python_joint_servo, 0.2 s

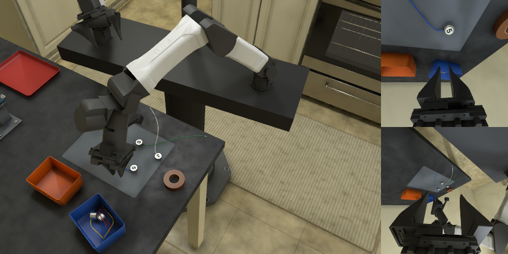R joints 31 -39 130 52 76 6, 213 -153 204, 37 51 -78, -56 79 26, 75. L joints 31 46 66 40 110 34, 538 48 76, 55 6 -83, -13 99 -2, 20. Camera 894 413 876, -56 -25 -79, -40 92 0
right.servo_j([0.547, -0.679, 2.267, 0.911, 1.323, 0.103])
right.gripper.move(0.075)
left.servo_j([0.547, 0.798, 1.160, 0.700, 1.913, 0.598])
left.gripper.move(0.020)

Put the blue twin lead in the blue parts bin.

left.servo_j([0.617, 0.788, 1.189, 0.779, 1.962, 0.809])
